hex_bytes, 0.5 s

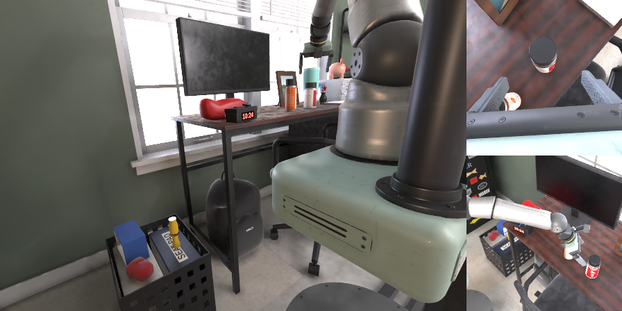R 386 -72 1092, 9 85 52, 99 0 -17, 110. Base. Camera 872, -2 29 96, 100 6 0

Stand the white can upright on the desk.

8038036F2800800800000800800800
